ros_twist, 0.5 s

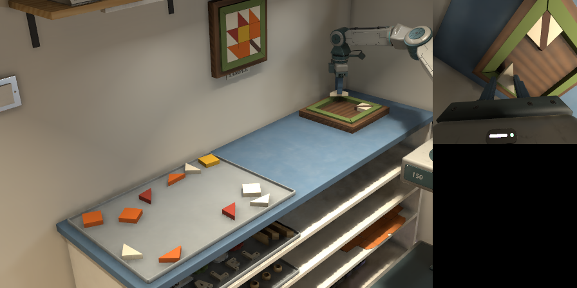R -196 -629 78, 0 1 -100, 71 71 1, 38. Base. Camera 1645 617 918, -60 -66 -44, -72 69 -5

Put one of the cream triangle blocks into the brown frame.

twist: {linear: {x: 0.000, y: 0.000, z: 0.000}, angular: {x: 0.00, y: 0.00, z: 0.00}}
gripper: {position: 0.034}
cmd_vel: {linear: {x: -0.027, y: 0.000}, angular: {z: 0.001}}
